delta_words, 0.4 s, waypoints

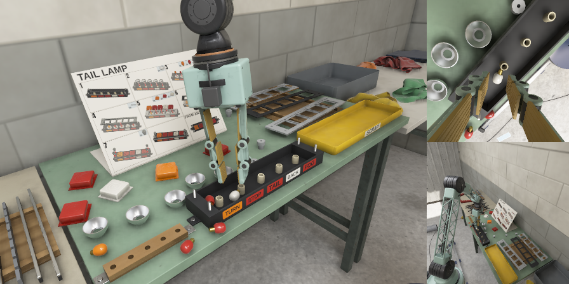R 22 368 555, 10 99 -11, 95 -13 -30, 35. Base. Camera 444, -2 46 89, 100 5 0

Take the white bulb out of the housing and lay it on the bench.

R left 1 down 5 near 2 tipaway 2 cw 5 tipright 3 close 7 B500500500
